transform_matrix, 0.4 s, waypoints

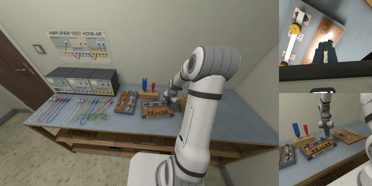R 526 -41 107, -1 -1 -100, -74 -67 1, 8. Base. Camera 6 157 717, 73 6 -68, 9 -100 0
matrix: 0.669 -0.743 -0.005 0.526 -0.743 -0.669 -0.005 -0.041 0.000 0.007 -1.000 0.107; gripper: 0.008
base: 0.000 0.000 0.000

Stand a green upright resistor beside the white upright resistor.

matrix: 0.327 -0.945 0.000 0.521 -0.945 -0.327 0.002 0.058 -0.002 -0.001 -1.000 0.107; gripper: 0.000
